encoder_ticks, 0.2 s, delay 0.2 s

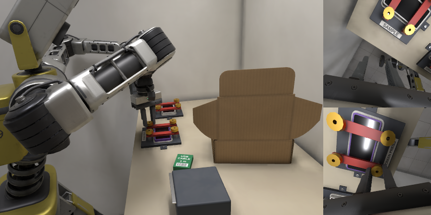R joints 111 -13 -114 79 -63 68 165, 373 127 49, 0 0 -100, -99 -14 0, 25. L joints -39 111 40 111 105 -83 -148, 388 351 112, 0 0 -100, -3 -100 0, 42. Torso joints 362. Base. Camera 110 -674 423, 35 87 -35, 91 -40 -9
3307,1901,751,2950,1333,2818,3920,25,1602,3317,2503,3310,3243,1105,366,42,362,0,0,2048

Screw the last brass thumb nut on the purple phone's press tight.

3295,1909,766,2951,1314,2832,3786,42,1602,3317,2503,3310,3242,1106,366,42,362,0,0,2048
